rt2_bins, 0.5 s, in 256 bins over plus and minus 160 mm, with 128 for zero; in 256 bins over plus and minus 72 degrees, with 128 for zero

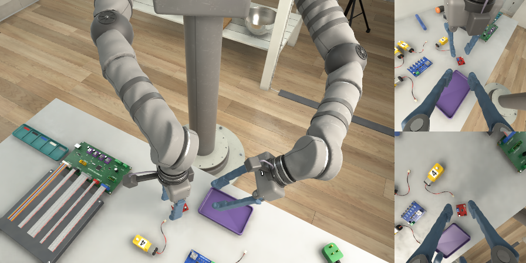R 680 -16 44, 5 -9 -99, -86 -51 0, 42. L 657 104 81, 9 -74 -67, -99 -12 0, 42. Camera 957 89 724, -61 -8 -79, -11 99 -1

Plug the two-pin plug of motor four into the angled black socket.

0 128 128 109 128 128 129 169 128 128 128 128 128 128 169
